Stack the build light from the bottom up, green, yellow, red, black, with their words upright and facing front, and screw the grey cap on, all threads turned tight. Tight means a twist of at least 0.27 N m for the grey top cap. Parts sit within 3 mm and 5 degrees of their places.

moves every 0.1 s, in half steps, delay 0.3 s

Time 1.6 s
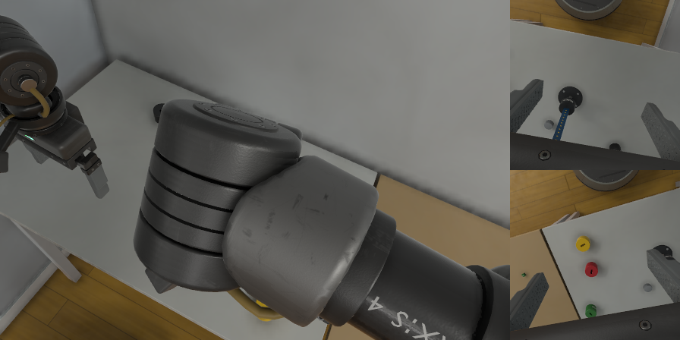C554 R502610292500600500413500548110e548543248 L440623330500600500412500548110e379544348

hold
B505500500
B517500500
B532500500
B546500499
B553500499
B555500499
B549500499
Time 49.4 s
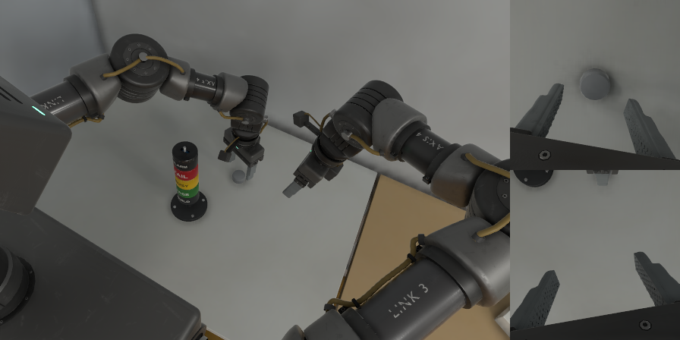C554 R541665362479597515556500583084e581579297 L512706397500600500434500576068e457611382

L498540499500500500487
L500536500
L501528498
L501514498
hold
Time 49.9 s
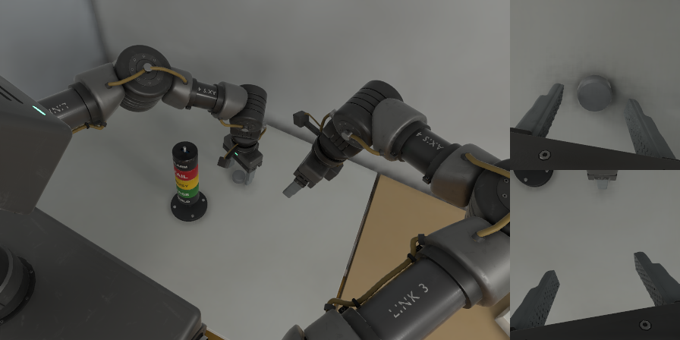C554 R541665362479597515556500583084e581579297 L512713397500600500434500575068e458616381

hold
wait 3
L500500500500500500460
L500500500500500500460
L500500500500500500460
L500500500500500500460
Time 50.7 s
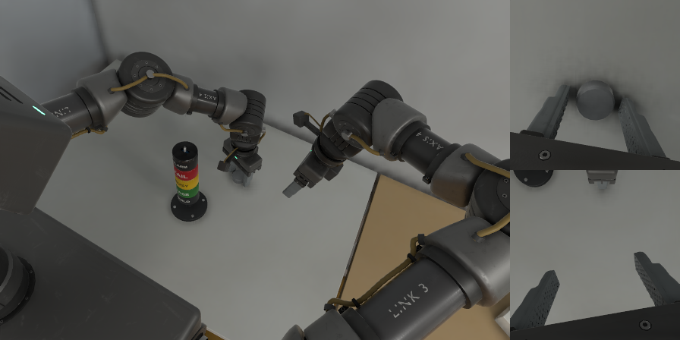C554 R541665362479597515556500583084e581579297 L512716396500600500434500576055e458619380

L500500500500500500490
L498500499500500500490
L498488499500500500490
L498468499
L496438499
L491408493
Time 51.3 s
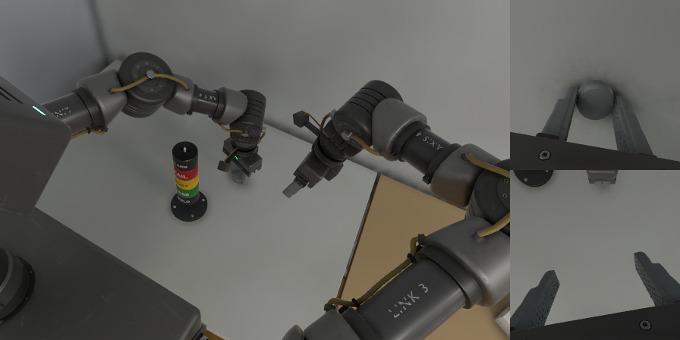C554 R541665362479597515556500583084e581579297 L512716396500600500434500576039e458619380

L483384487500502500500
L474372480498506499500
L465368476498506499500e452400524
L458368471500508500500e448388514
L454372466499508502500e449386502
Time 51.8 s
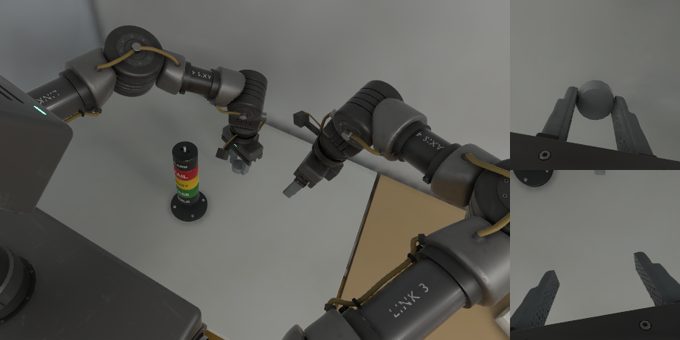C554 R541665362478596515556500583084e581579297 L510699395500600500435500576039e454607385

L452372463499508502500e447392495
L447374460498508501500e441386487
L440382456498508501500e435396486
L428406448498506501500e429418494
L416448438499506502500e427454508
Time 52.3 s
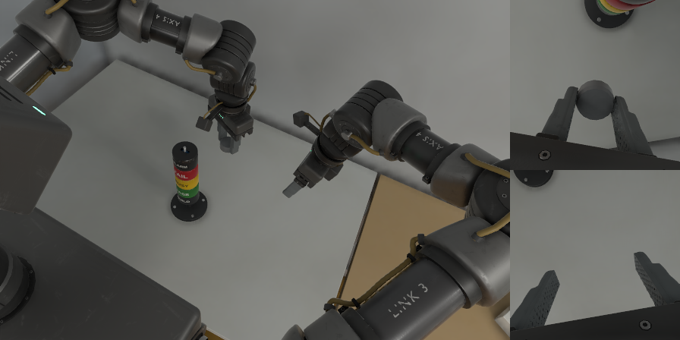C554 R541665362478597515556500583084e581580297 L500667388501600501440500580039e441581388

L417484441e437480517
L435508452e456498516
L461512470e474502511
L484510485
hold
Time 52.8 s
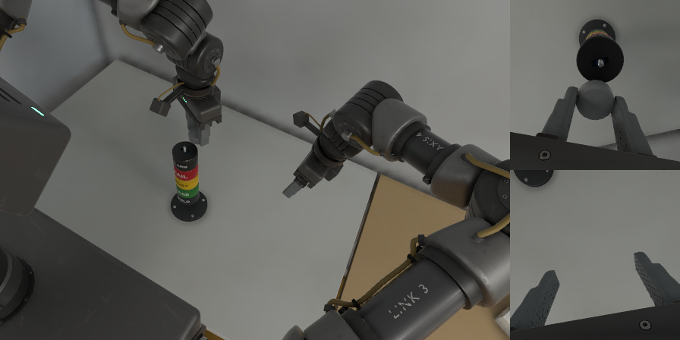C554 R541664362478597515556500583084e581579297 L483649375501600501444499583039e424564388

hold
hold
hold
L500504500
L500508500
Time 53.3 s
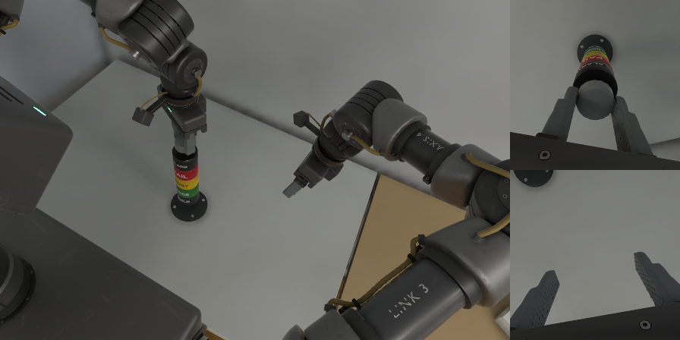C554 R541665362479597515556500583084e581579297 L478650371500600500444500583039e421564389

L500512500
L500512500
L498514499
L498514499
L498512499
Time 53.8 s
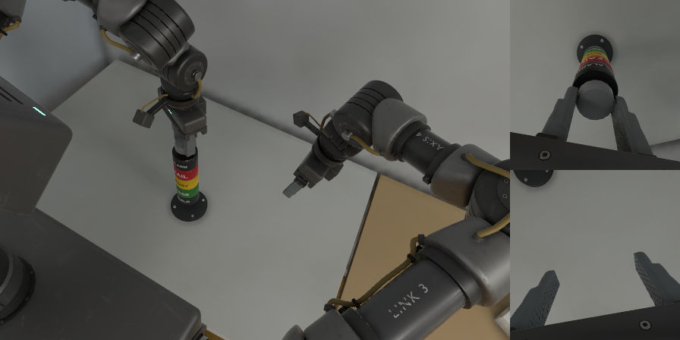C554 R541665362479597515556500583084e581579297 L478652372500600500444500583039e421565390

L498510499
L498508499
hold
hold
L498504499500534500500
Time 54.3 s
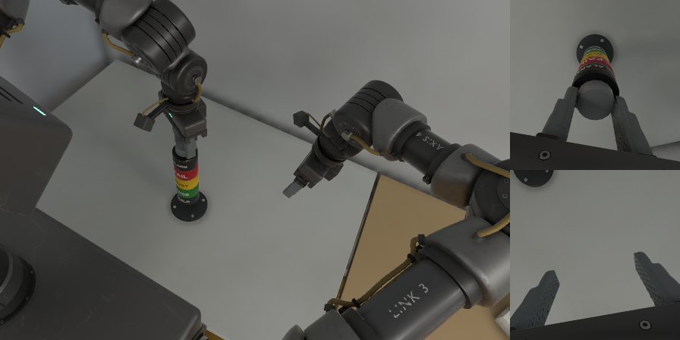C554 R541664362479597515556500583084e581579297 L478654372500600500444500583039e422567390

L498500499500570500500
L498500499500600500500e498486493
L498500499500614500500
L498500499500622500500
L498500501500626500500e501484490
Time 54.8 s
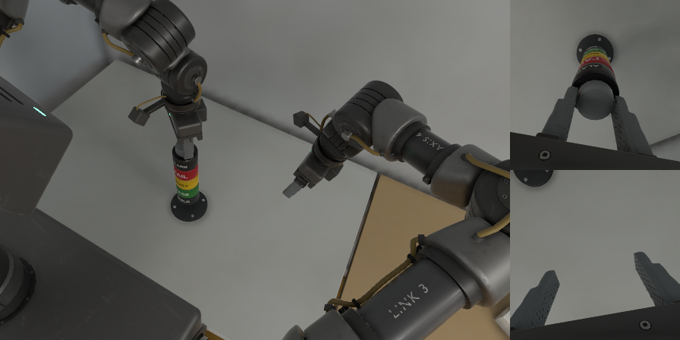C554 R541665362478597515556500583084e581580297 L478654372500600500471500596039e421566390

L498500501500626500500
L499500502500624500500
L499500502500624500500e501484488
L499500502500624500500
L499500502500624500500
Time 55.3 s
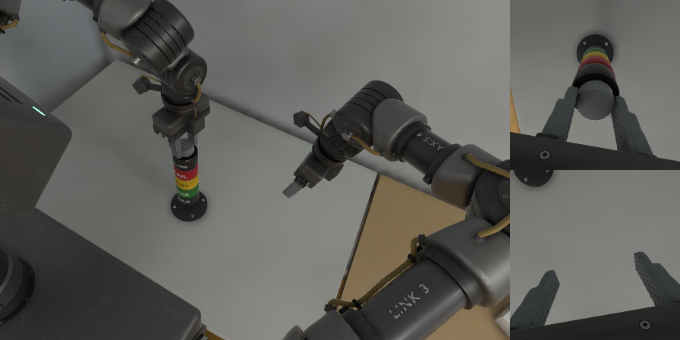C554 R541664362479596515556500583084e581579297 L478654371500600500576500565039e422562388

L499500502500624500500
L499500502500624500500e502482486
L501500502500624500500
L501500502500624500500
L501500502500626500500
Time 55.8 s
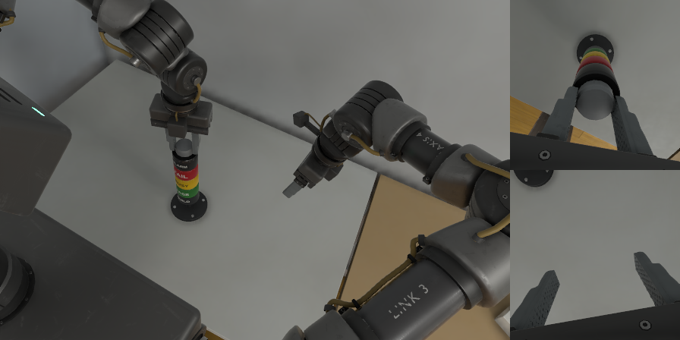C554 R541664362479597515556500583084e581579297 L478654371500600500597500476039e422560386

L501500502500624500500e502482486
L501500502500626500500
L501500502500626500500
L502500501500626500500e502486486
L502500501500624500500
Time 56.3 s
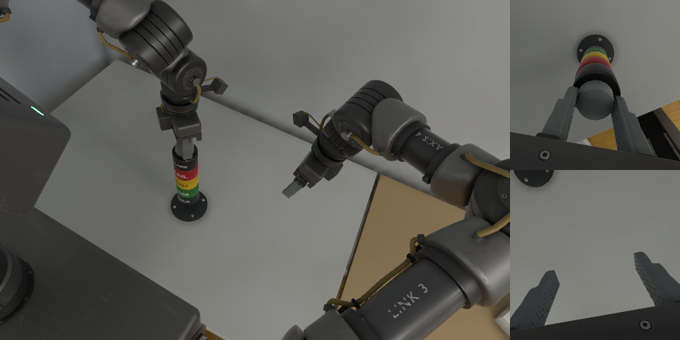C554 R541664362479597515556500583084e581579297 L477654371500600500527500404039e423556383

L502500501500624500500
L502500501500624500500e504484485
L502500501500624500500
L502500499500624500500
L502500499500624500500e505486483
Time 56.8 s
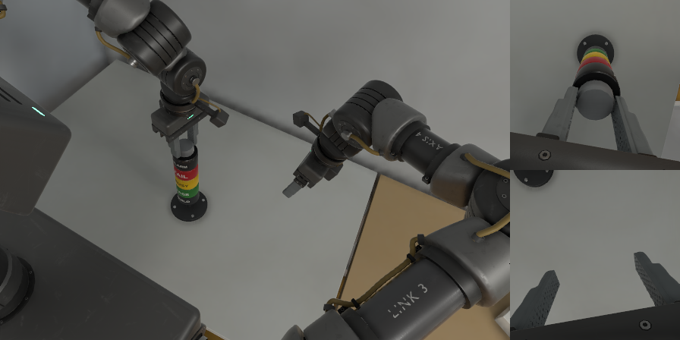C554 R541664362479597515556500583084e581580297 L477654372500600500429500430039e423552379

L501500498500626500500
L501500498500618500510
L501500498500576500500
L500500500500524500500
L500500500500472500500
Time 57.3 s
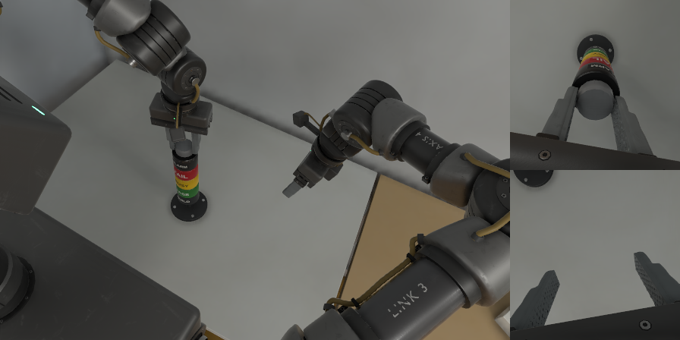C554 R541665362479597515556500583084e581580297 L478654372500600500404500528039e424549375

L500500500500438500500
L500498500500408500500e498506508
L500498500500390500500
L498498499500380500500
L498500499500378500500e496512513
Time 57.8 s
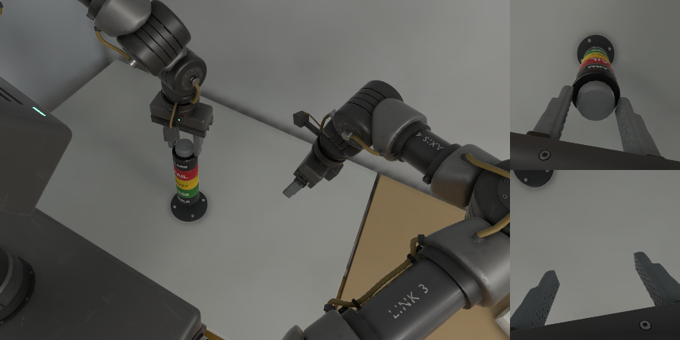C554 R541665362479597515556500583084e581579297 L478654372500600500403500524049e424549376

L500500500500378500500
L500500500500378500500
L500500500500378500500
L500500500500378500500e497512512
L500500500500380500500
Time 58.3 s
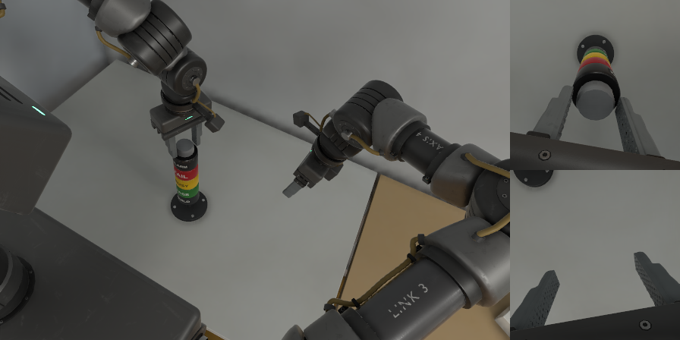C554 R541665362479597515556500583084e581579297 L478654372500600500437500423049e423552379

L500500500500380500500
L500500500500378500500e497512512
L500500500500378500500
L500498500500378500500
L498500499500378500500e499512512
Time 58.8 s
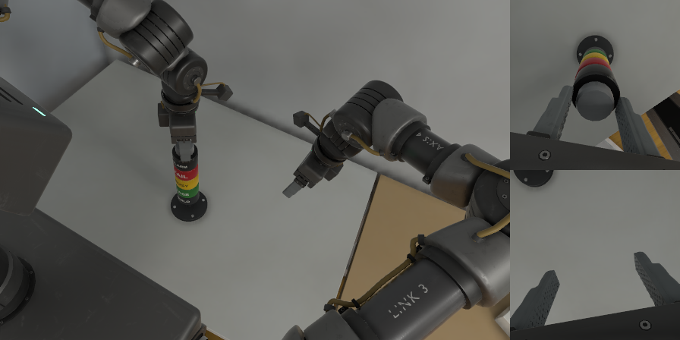C554 R541665362479597515556500583084e581580297 L478654372500600500534500406049e422556383

L500500500500378500500
L500500500500378500500
L500500500500378500500
L498500499500378500500e498512508
L498500499500380500500
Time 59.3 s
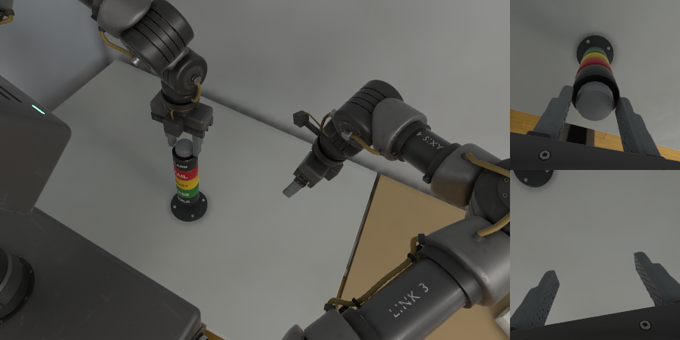C554 R541664362479597515556500583084e581579297 L478654372500600500596500472049e422558385

L499500498500380500500
L501500498500378500500e502514509
L500500500500386500500
L500500500500424500500
L500500500
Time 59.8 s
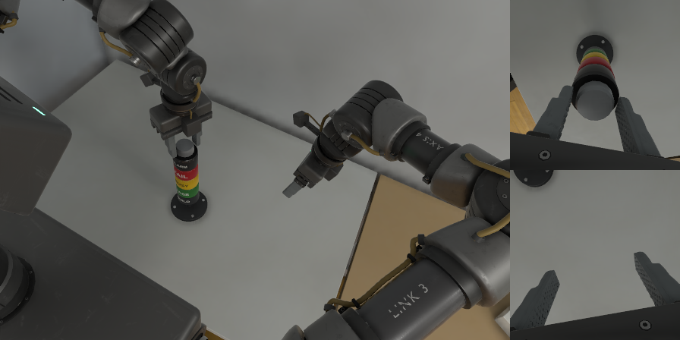C554 R541664362479597515556500583084e581579297 L478654372500600500565500576049e421563388

L500500500500494500500
hold
hold
L500500500500504500460
L500500500500510500460
L500500500500534500460
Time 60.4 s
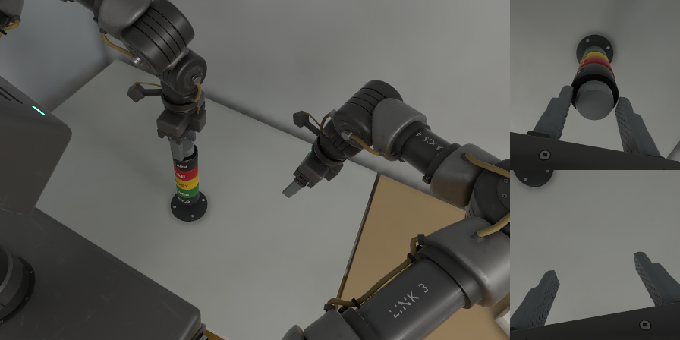C554 R541665362479597515556500583084e581579297 L478654372500600500536500593049e421564389

L500500500500562500460e500488492
L499498502500590500490
L499498502500610500490
L499498502500620500490
L499500502500622500500e501482488
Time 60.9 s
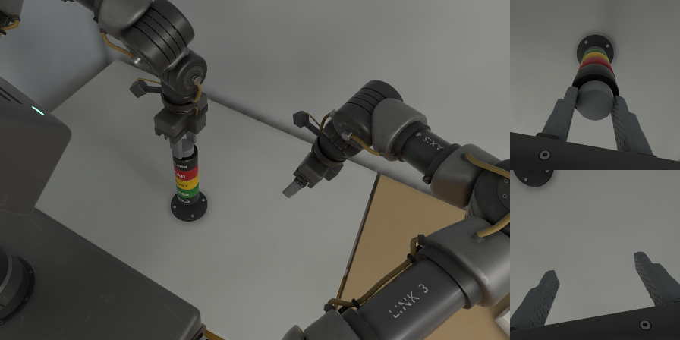C554 R541665362479597515556500583084e581579297 L478654371500600500556500583038e422563388

L499500502500620500500
R500500500 L499500502500622500500
L499500502500622500500
L501498502500620500500e502482486
L501498502500622500500
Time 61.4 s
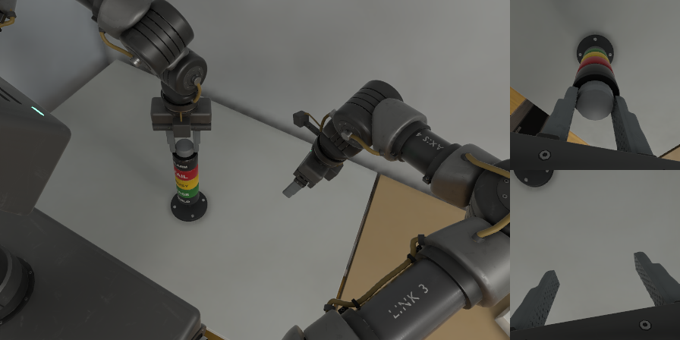C554 R541664362479597515556500583084e581579297 L478654371500600500600500499038e422560386

L501498502500622500500
L501500502500622500500e502484486
L501500502500622500500
L502498501500620500500
L502498501500620500500
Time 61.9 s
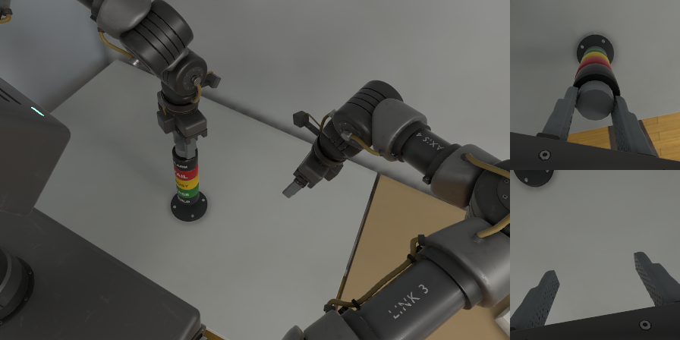C554 R541664362479597515556500583084e581579297 L478654371499600500550500414038e422556383

L502498501500622500500e502484486
L502498501500622500500
L502498501500622500500e502482484
L502500501500622500500
L502498501500624500500
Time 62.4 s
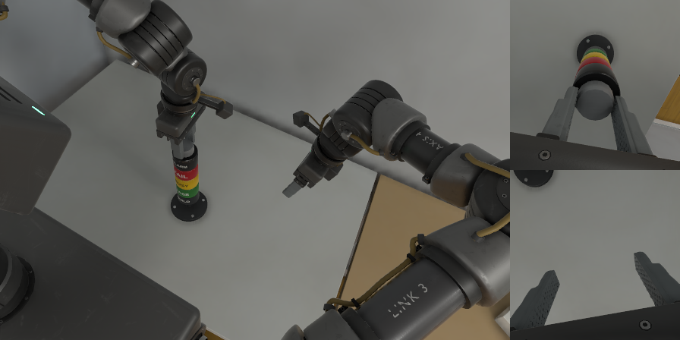C554 R541664362479597515556500583084e581579297 L478654372500600500451500413038e423553380

L502498501500622500500e503484482
L500498500500622500500
L500498500500614500510
L500498500500574500500
L500498500500524500500
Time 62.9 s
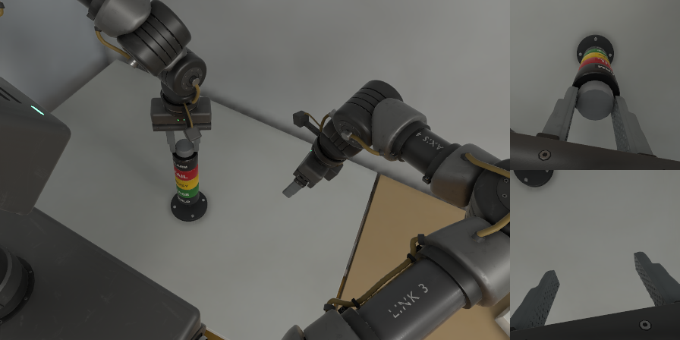C554 R541665362479597515556500583084e581579297 L478654372500600500400500498038e424550377

L500500500500472500500
L500502500500438500500e501504504
L500502500500408500500
L500500500500390500500
L500498500500380500500
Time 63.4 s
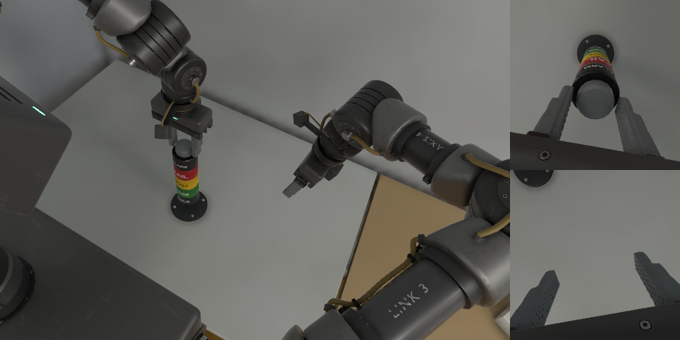C554 R541664362479597515556500583084e581579297 L478654372500600500407500537048e424549375

L498500499500378500500e496512513
L498500499500378500500
L500500500500376500500
L501500498500376500500e496512513
L500500500500378500500
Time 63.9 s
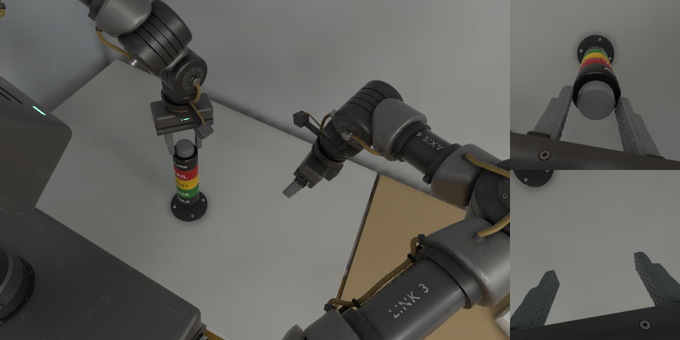C554 R541665362479597515556500583084e581579297 L478654372500600500410500456048e424551378

L500500500500380500500
L500500500500378500500e496514513
L500500500500378500500
L500498500500378500500
L500500500500380500500e497512510
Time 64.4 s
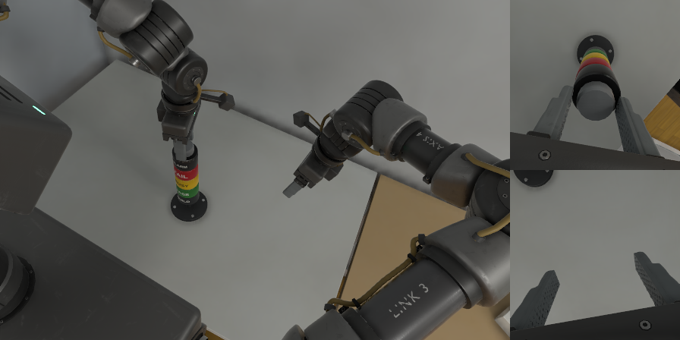C554 R541664362479597515556500583084e581579297 L478654372500600500494500400048e423554382

L498500499500378500500
L500500500500378500500
L500500500500380500500
L500500500500380500500e500510508
L498500499500378500500
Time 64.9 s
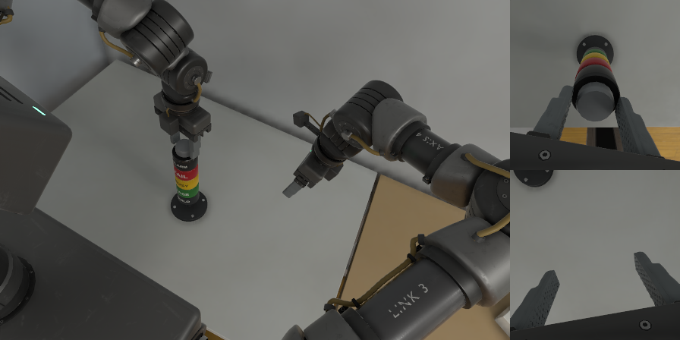C554 R541665362479597515556500583084e581579297 L478654372500600500583500444048e422558384

L499500498500378500500
L501500498500378500500
L500500500500378500500e502512507
L499500502499388502500
L500500500499426502500
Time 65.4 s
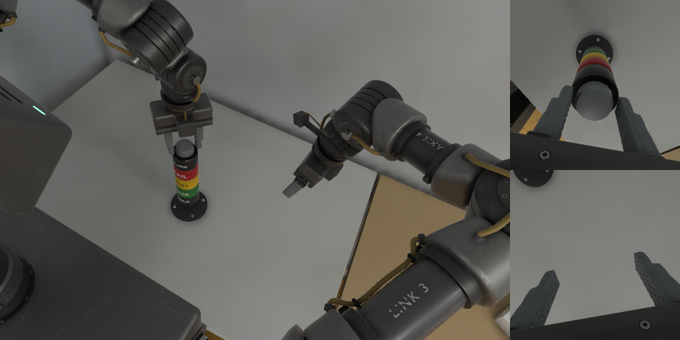C554 R541664362479597515556500583084e581579297 L478654372500600500590500543048e421562387

L501500498500466500500
hold
hold
hold
L500500500500504500460
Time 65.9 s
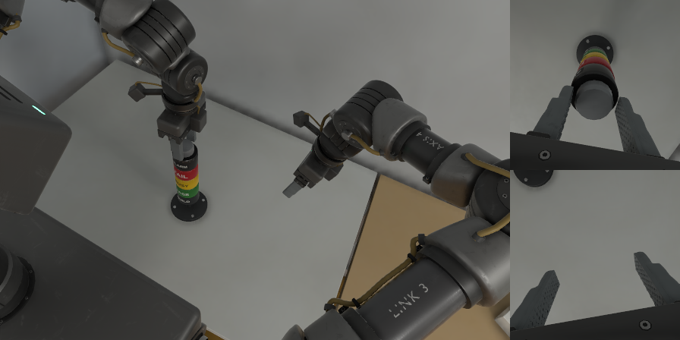C554 R541665362479597515556500583084e581579297 L478654372500600500536500593048e422564389

L500500500500510500460
L500500500500534500460
L499500502500562500490
L499500502500592500490e501484490
L499500502500612500490
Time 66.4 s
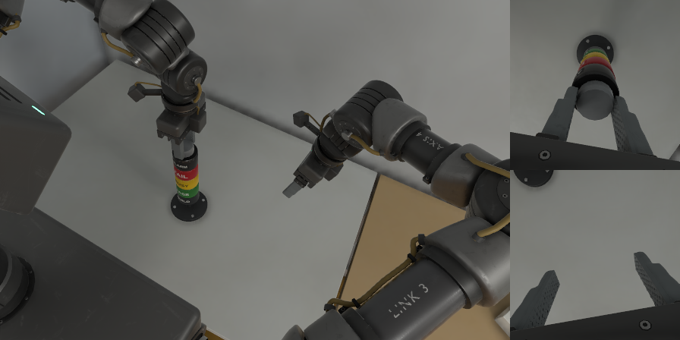C554 R541664362479597515556500583084e581579297 L478654371500600500541500591038e422564389

L499500502500620500500
L499500502500622500500
L499500502500622500500e502482486
L499500502500622500500
L499500502500622500500
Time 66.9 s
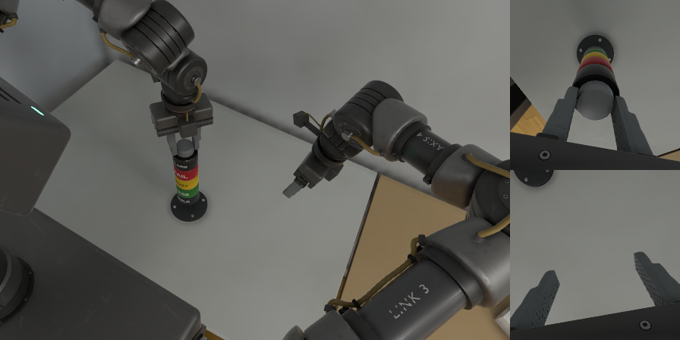C554 R541664362479597515556500583084e581579297 L478654371500600500595500530038e422561387

L501500502500622500500
L501500502500622500500e502484486
L501500502500622500500
L501500502500622500500
L501500502500624500500e502484486
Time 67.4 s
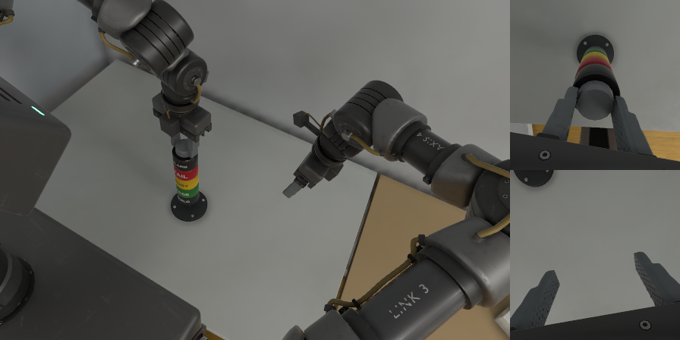C554 R541664362479597515556500583084e581579297 L478654371500600500567500426038e422557384

L502500501500622500500
L502500501500622500500
L502500501500622500500e502484486
L502500501500622500500
L502500501500622500500
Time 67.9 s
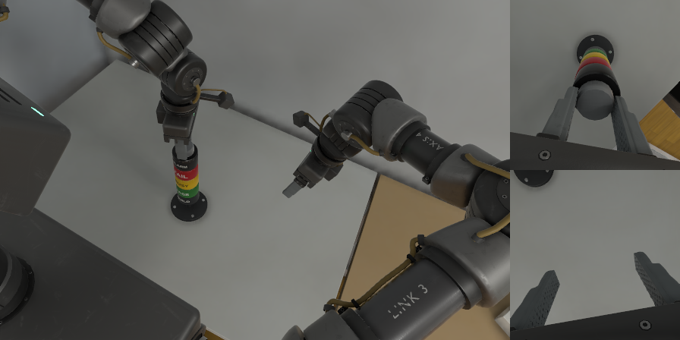C554 R541664362479597515556500583084e581579297 L478655372500600500480500402038e423554381

L502500501500622500500e504486485
L502500501500622500500
L502500501500622500500
L500500500500624500500
L500500500500616500510e507484483
